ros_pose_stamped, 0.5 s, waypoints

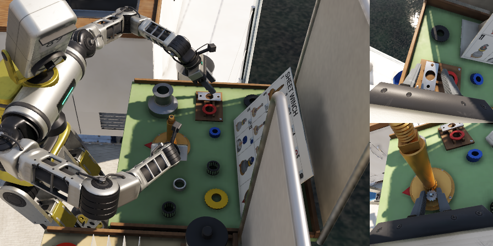R 399 83 32, -14 69 -71, 98 20 0, 26. L 473 380 73, 57 12 -81, 21 -98 1, 51. Base. Camera 637 -815 1184, -14 66 -74, 97 25 3
right_pose: {position: {x: 0.3991, y: 0.0830, z: 0.0323}, orientation: {x: -0.584, y: -0.715, z: -0.242, w: 0.298}}
right_gripper: {position: 0.0263}
left_pose: {position: {x: 0.4734, y: 0.3798, z: 0.0729}, orientation: {x: -0.946, y: -0.102, z: -0.307, w: 0.030}}
left_gripper: {position: 0.0512}
base: {forward: 0.0000, left: 0.0000, turn_left: 0.000}

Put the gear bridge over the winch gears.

right_pose: {position: {x: 0.3989, y: 0.0817, z: 0.0354}, orientation: {x: -0.584, y: -0.715, z: -0.242, w: 0.298}}
right_gripper: {position: 0.0453}
left_pose: {position: {x: 0.4731, y: 0.3784, z: 0.0699}, orientation: {x: -0.946, y: -0.102, z: -0.307, w: 0.030}}
base: {forward: -0.0002, left: 0.0000, turn_left: 0.000}
